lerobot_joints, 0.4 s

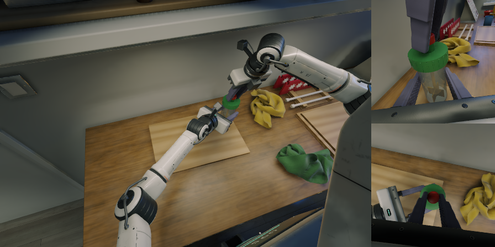R joints 89 48 -73 94 -103 94 47, 566 -265 1042, 31 -1 -95, -5 -100 0, 29. L joints 59 -5 -71 62 -117 26 -12, 572 -274 943, 37 -84 -40, -91 -41 0, 58. Torso joints 379. Base. Camera 182 122 1539, 54 -25 -80, -41 -91 1
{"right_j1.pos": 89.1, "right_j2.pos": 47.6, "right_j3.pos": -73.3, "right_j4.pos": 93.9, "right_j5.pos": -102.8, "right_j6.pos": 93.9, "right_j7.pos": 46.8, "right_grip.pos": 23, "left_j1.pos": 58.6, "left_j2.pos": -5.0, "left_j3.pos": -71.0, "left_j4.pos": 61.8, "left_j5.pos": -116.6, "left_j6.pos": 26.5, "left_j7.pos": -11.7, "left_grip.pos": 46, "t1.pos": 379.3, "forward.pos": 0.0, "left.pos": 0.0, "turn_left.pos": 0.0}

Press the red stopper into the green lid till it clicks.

{"right_j1.pos": 89.0, "right_j2.pos": 47.6, "right_j3.pos": -73.3, "right_j4.pos": 93.9, "right_j5.pos": -102.9, "right_j6.pos": 93.8, "right_j7.pos": 46.8, "right_grip.pos": 40, "left_j1.pos": 58.5, "left_j2.pos": -5.0, "left_j3.pos": -71.1, "left_j4.pos": 61.7, "left_j5.pos": -116.5, "left_j6.pos": 26.4, "left_j7.pos": -11.9, "left_grip.pos": 74, "t1.pos": 379.6, "forward.pos": -0.1, "left.pos": 0.0, "turn_left.pos": 0.0}
